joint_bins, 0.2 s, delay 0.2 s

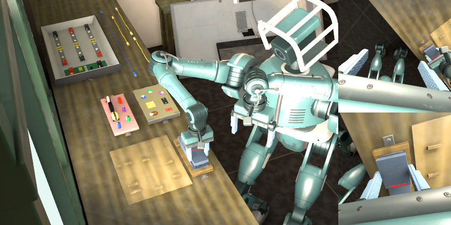R joints 115 55 -111 123 -78 82 10, 374 -212 56, 0 0 -100, 82 -58 0, 57. L joints 140 10 -108 75 138 -98 60, 416 18 302, 0 0 -100, 0 -100 0, 110. Torso joints 253. Base. Camera 1337 416 1241, -60 -47 -64, -57 82 -6

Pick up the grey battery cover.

125 128 126 129 124 125 129 101 128 128 128 128 128 128 128 255 128 128 128 128
